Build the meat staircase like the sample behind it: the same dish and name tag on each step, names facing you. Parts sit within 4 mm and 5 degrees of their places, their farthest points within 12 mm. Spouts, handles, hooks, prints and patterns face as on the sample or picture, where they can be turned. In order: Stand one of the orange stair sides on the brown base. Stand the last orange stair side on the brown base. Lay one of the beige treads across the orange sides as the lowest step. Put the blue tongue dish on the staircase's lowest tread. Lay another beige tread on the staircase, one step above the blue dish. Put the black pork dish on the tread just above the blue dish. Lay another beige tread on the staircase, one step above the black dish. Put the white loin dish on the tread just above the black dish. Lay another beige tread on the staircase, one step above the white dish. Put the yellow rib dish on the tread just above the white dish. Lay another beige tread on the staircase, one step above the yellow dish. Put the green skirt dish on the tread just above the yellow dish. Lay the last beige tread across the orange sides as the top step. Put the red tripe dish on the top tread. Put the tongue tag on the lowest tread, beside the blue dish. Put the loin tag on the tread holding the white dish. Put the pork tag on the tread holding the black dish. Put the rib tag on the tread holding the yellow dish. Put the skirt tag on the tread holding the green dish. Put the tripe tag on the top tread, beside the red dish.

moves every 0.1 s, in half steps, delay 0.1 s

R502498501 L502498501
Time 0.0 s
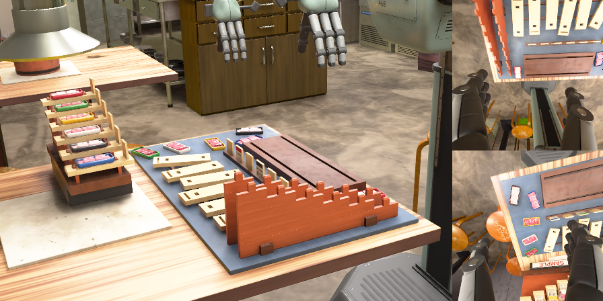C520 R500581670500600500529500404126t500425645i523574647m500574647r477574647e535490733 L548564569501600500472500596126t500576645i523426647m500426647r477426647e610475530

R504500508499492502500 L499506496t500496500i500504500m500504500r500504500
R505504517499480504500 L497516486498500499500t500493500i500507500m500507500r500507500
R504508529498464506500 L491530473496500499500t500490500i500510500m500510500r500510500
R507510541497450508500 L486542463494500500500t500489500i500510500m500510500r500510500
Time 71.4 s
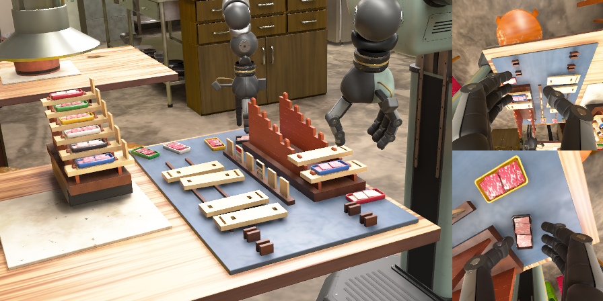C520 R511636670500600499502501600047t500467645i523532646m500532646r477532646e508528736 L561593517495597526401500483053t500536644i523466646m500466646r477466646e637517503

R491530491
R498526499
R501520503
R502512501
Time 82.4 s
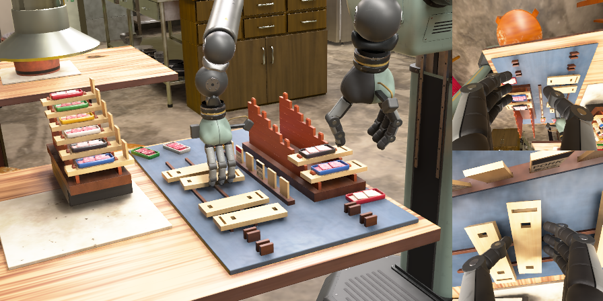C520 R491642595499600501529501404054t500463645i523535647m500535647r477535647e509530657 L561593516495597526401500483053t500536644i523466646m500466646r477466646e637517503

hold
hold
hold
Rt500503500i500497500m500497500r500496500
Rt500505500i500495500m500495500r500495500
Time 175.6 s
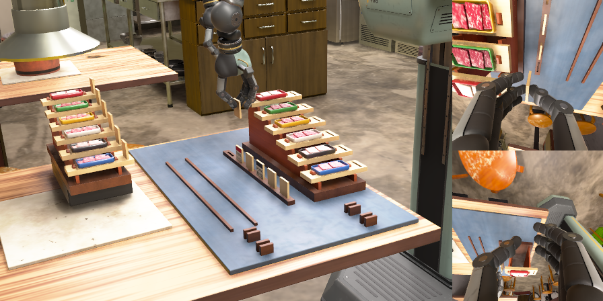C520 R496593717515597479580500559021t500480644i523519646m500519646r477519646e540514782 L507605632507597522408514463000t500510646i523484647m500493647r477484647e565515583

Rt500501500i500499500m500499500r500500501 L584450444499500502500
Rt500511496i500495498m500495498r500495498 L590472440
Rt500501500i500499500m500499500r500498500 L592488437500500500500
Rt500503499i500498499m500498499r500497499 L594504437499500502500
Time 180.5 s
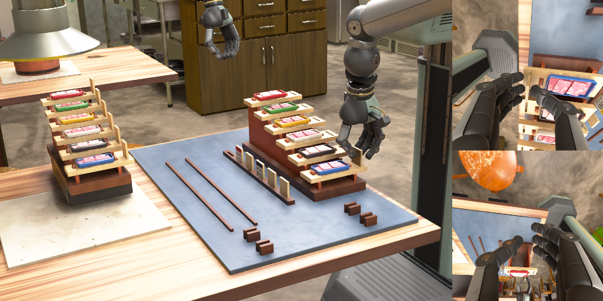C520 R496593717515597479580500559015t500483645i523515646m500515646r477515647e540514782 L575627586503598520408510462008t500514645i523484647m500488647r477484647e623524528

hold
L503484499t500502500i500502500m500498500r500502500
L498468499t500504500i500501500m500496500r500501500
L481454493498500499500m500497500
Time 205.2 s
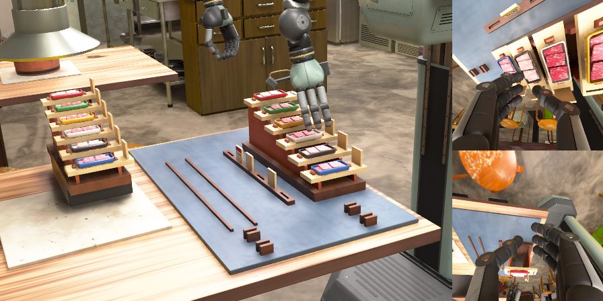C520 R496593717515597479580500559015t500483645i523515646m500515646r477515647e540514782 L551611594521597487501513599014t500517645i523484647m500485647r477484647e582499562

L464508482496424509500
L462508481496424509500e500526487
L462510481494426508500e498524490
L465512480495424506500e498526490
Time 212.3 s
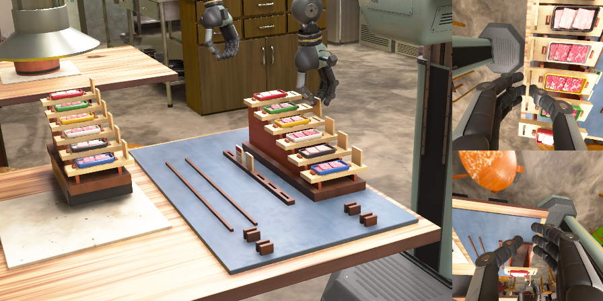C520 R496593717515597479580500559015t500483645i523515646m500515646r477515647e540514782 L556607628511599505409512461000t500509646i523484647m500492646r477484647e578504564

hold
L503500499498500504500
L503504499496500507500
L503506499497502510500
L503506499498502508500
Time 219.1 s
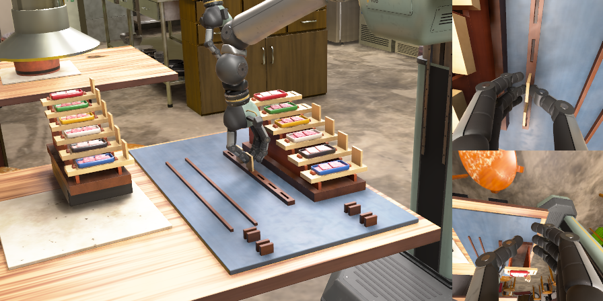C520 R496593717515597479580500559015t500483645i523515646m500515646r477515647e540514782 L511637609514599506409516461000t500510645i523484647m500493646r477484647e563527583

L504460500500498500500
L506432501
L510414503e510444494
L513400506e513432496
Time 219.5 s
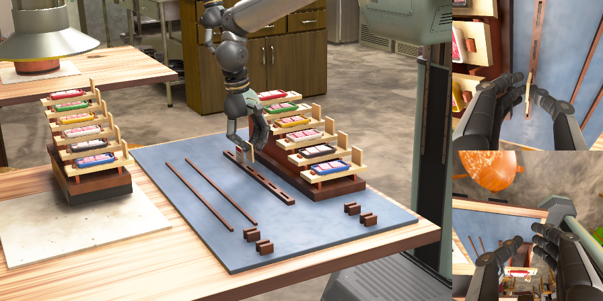C520 R496593717515597479580500559015t500483645i523515646m500515646r477515647e540514782 L512626610514599507409515461000t500510645i523484647m500493646r477484647e565522581

L521398513e518430496
L530398521500502500500e522434491
L539406529
L552416539499500502500
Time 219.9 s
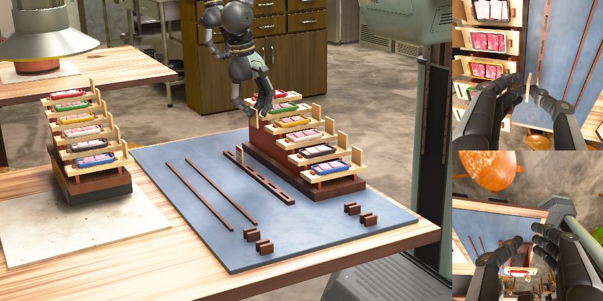C520 R496593717515597479580500559015t500483645i523515646m500515646r477515647e540514782 L516605614514599506409515461000t500510645i523484647m500493646r477484647e569507578

L563430549
L572452556499500502500
L579474562
L583494566499502502500
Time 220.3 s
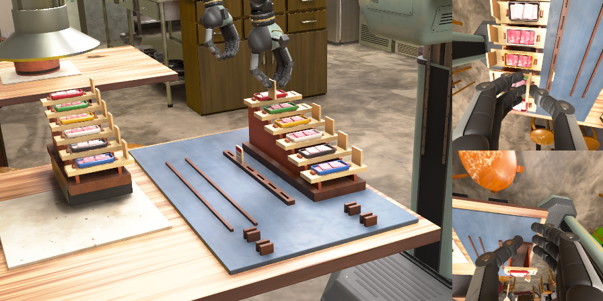C520 R496593717515597479580500559015t500483645i523515646m500515646r477515647e540514782 L530592625512599505409513461000t500510645i523484647m500493646r477484647e575498574

L583512566e496504503
L575530560501500503500e489514508
L563540552501500503500
L543540535
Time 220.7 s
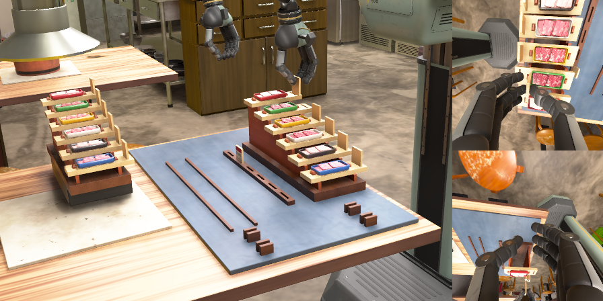C520 R496593717515597479580500559015t500483645i523515646m500515646r477515647e540514782 L546596638509599504408510461000t500510645i523484647m500493646r477484647e575498574

L525536517500500500500
L511520505
hold
L503498499
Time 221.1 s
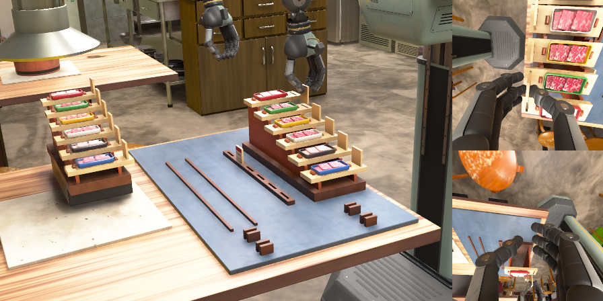C520 R496593717515597479580500559015t500483645i523515646m500515646r477515647e540514782 L551602642509599504408510461000t500510645i523484647m500493646r477484647e572503576

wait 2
L503502499
L503504499
L503506499501500498500
L503506499
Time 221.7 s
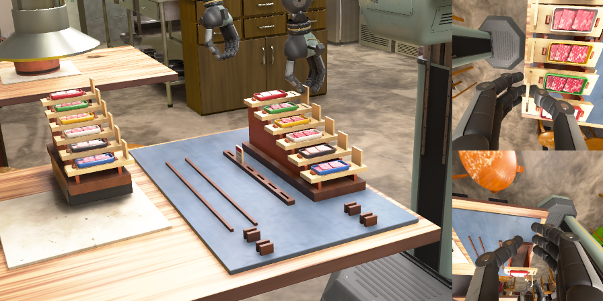C520 R496593717515597479580500559015t500483645i523515646m500515646r477515647e540514782 L551603642509599504408510461000t500510645i523484647m500493646r477484647e572503576

L503508499
L503510499
L503510499
L504510497
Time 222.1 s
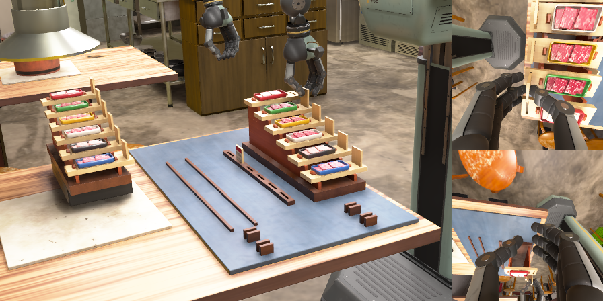C520 R496593717515597479580500559015t500483645i523515646m500515646r477515647e540514782 L551605642510599505408511461000t500510645i523484647m500493646r477484647e571505576

L504508497
L503502499
hold
hold
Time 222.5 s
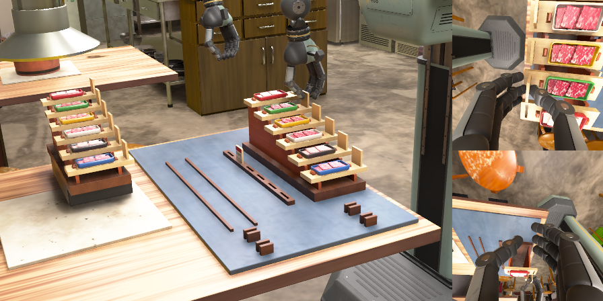C520 R496593717515597479580500559015t500483645i523515646m500515646r477515647e540514782 L551606642510599505408511461000t500510645i523484647m500493646r477484647e570506576

Lt500502500m500498500
Lt500506500m500494500
Lt500509499m500493499
Lt500508499m500493499
Lt500501500m500498500
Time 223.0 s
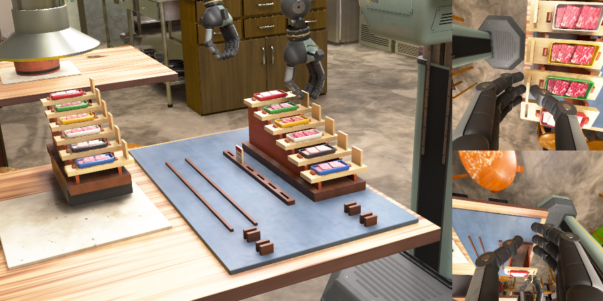C520 R496593717515597479580500559015t500483645i523515646m500515646r477515647e540514782 L551606642510599505408511461010t500516645i523484647m500488646r477484647e570506576

Lt500497500m500501501
Lt500495500m500503501
Lt500496500
hold
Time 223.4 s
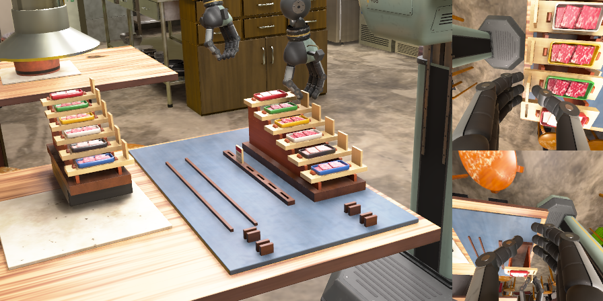C520 R496593717515597479580500559015t500483645i523515646m500515646r477515647e540514782 L551606642510599505408511461011t500516645i523484647m500487646r477484647e570506576

hold
hold
L503482499t500503500m500496500
L497462496501500498500t500504500
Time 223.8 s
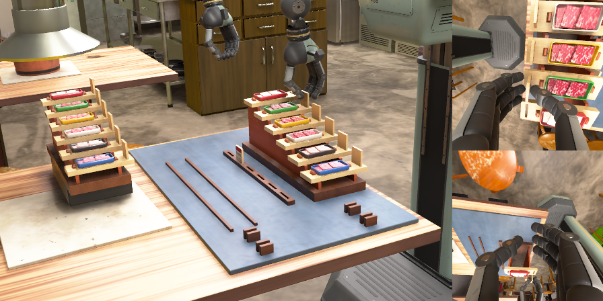C520 R496593717515597479580500559015t500483645i523515646m500515646r477515647e540514782 L551606642510599505408511461007t500513645i523484647m500488646r477484647e570506576

L475450487
L449448477
L425460467501500498500e504474515
L410476462
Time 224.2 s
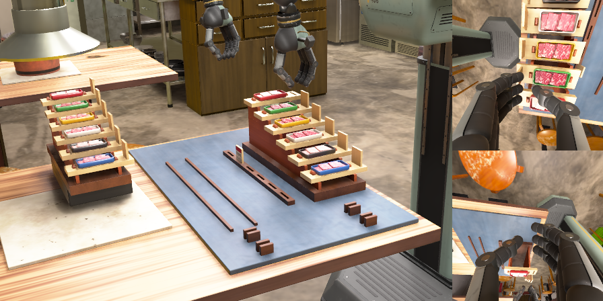C520 R496593717515597479580501559015t500483645i523515646m500515646r477515647e540514782 L543596639511599505409513461014t500517645i523484647m500485646r477484647e573500576

L403496461501500498500
L404512459
L411532462501500498500
L420550464
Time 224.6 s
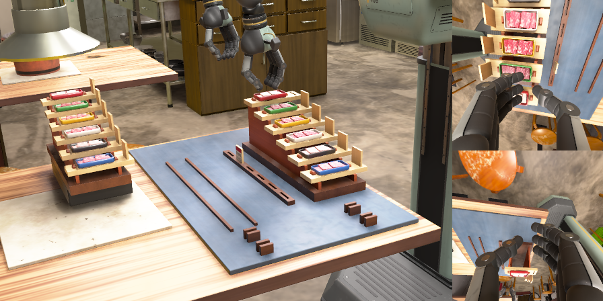C520 R496593717515597479580500559015t500483645i523515646m500515646r477515647e540514782 L521596630514599506409515462015t500517645i523484647m500485646r477484647e570500582

L432572470
L447586476
L465592485500498500500
L480590490
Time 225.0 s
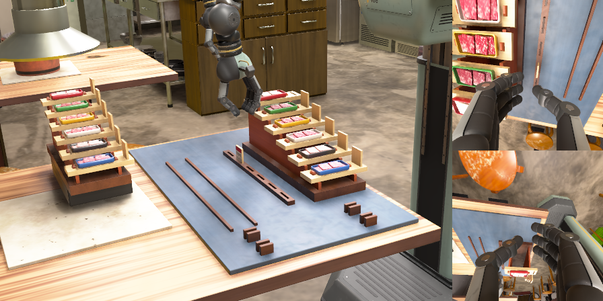C520 R496593717515597479580500559015t500483645i523515646m500515646r477515647e540514782 L507612624515599506409516462015t500517645i523484647m500485646r477484647e563511592

L494572495499500502500
L501548498
L503522499
hold
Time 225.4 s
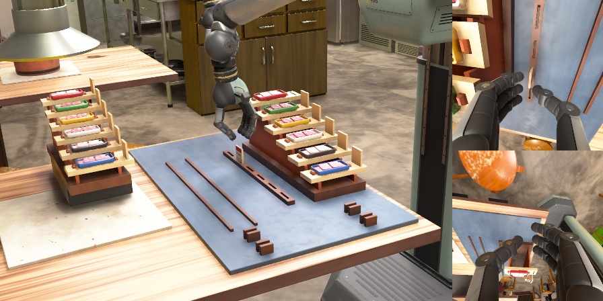C520 R496593717515597479580500559015t500483645i523515646m500515646r477515647e540514782 L505626624515599506409516461015t500517645i523484647m500485646r477484647e560522596

hold
L504498500
L504500500
L503506499
L504514497
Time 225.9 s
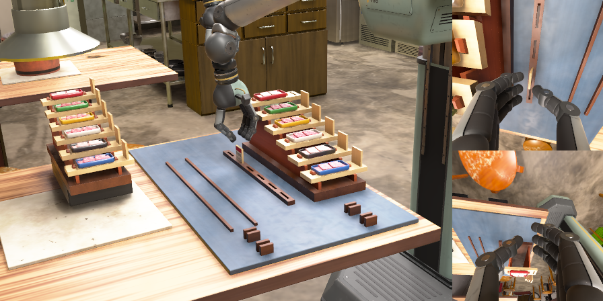C520 R496593717515597479580500559015t500483645i523515646m500515646r477515647e540514782 L505627624514599506409516461015t500517645i523484647m500485646r477484647e560523596

L505524498
L504530500
L504530500
L503526499
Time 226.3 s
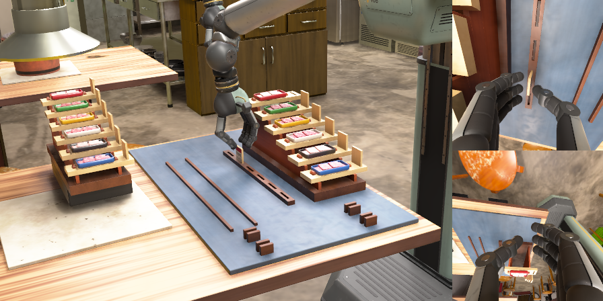C520 R496593717515597479580500559015t500483645i523515646m500515646r477515647e540514782 L505633623515599506409516461015t500517645i523484647m500485646r477484647e560527596

L503518499
L503512499
hold
hold
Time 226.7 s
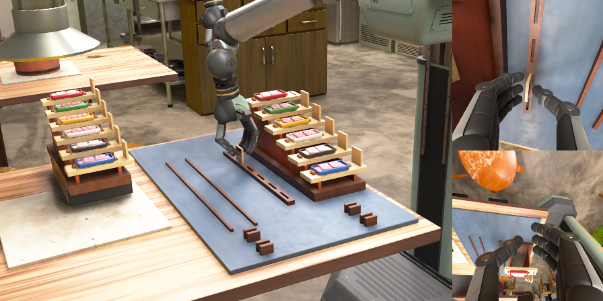C520 R496593717515597479580500559015t500483645i523515646m500515646r477515647e540514782 L505637624514599506409516461015t500517645i523484647m500485646r477484647e560530597

hold
Lt500492500m500509499
hold
hold
hold
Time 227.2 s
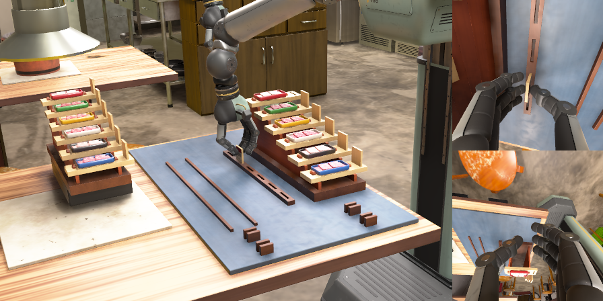C520 R496593717515597479580500559015t500483645i523515646m500515646r477515647e540514782 L505637623514599506409516461003t500512645i523484647m500491646r477484647e560530597

Lt500497500m500504499
Lt500496499m500507498
Lt500495499m500509497
Lt500494498m500511496
Lt500493498m500512495
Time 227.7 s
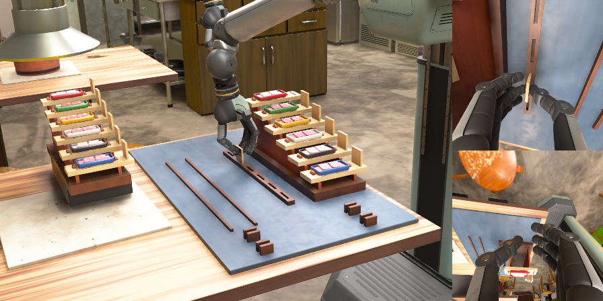C520 R496593717515597479580500559015t500483645i523515646m500515646r477515647e540514782 L505637623514599506409516461001t500511646i523484647m500492646r477484647e560530597

Lt500492497m500513494
hold
hold
L504482500
L504462500
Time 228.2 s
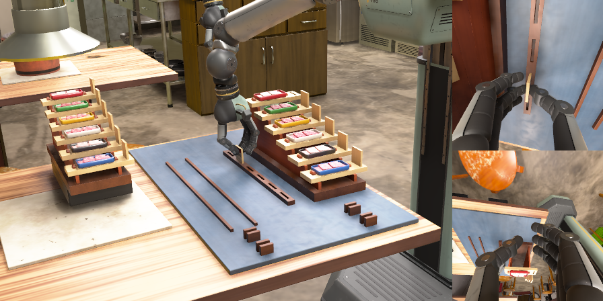C520 R496593717515597479580500559015t500483645i523515646m500515646r477515647e540514782 L505636623514599506409516461000t500510646i523484647m500493646r477484647e560530597

L504434500500502500500
L507416504500506500500
L509402504500516500500
L513396509500526500500
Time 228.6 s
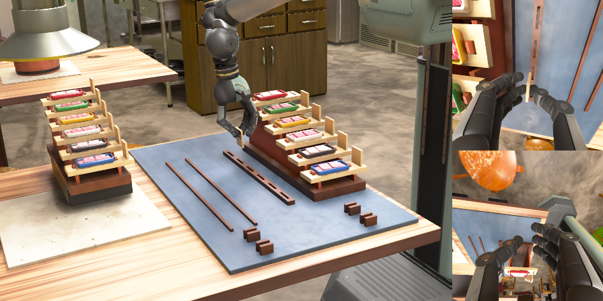C520 R496593717515597479580500559015t500483645i523515646m500515646r477515647e540514782 L506621624514599505408515464000t500510646i523484647m500493646r477484647e561521595

L520398514500538500500
L524404519500550500500
L529416523500562500500
L531432527500566500500
